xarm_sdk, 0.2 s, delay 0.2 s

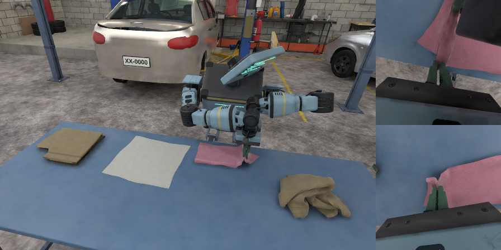R 479 108 890, -1 1 -100, 1 -100 -1, 2. L 361 117 898, 0 2 -100, 1 -100 -2, 8. Base. Camera 1420 2 1588, -84 -17 -51, -21 98 2
right.set_servo_cartesian([478.7, 107.8, 890.2, -179.2, 0.3, 0.6])
right.set_gripper_position(19)
left.set_servo_cartesian([361.4, 117.2, 897.6, -179.0, 0.2, 0.6])
left.set_gripper_position(58)
base.move(0.0, 0.0, 0.0)

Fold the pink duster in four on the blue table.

right.set_servo_cartesian([479.9, 78.2, 916.2, -178.4, 0.5, 0.5])
right.set_gripper_position(0)
left.set_servo_cartesian([362.8, 84.5, 927.1, -178.2, 0.6, 0.6])
left.set_gripper_position(33)
